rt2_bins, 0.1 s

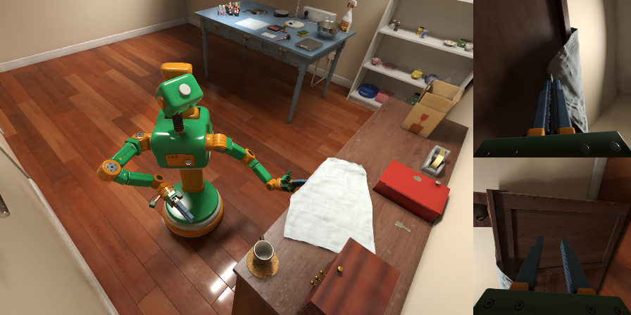R 390 66 626, 67 70 -26, -19 -18 -97, 30. L 247 601 692, 44 59 67, -40 -54 74, 3. Camera 908 200 1554, -69 6 -72, 4 100 5

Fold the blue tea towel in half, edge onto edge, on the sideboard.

0 128 128 128 128 128 128 160 120 122 130 126 128 129 245
